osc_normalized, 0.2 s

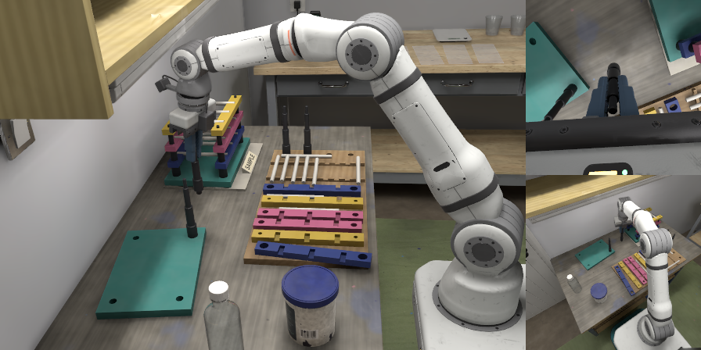R 659 -196 161, 13 -5 -99, -36 -93 0, 11. Base. Camera 307 855 706, 16 -86 -49, -99 -15 -6

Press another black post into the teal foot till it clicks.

[0.212, 0.206, -0.029, -0.004, 0.006, 0.012, 0.98, 0.000, 0.000, 0.000]
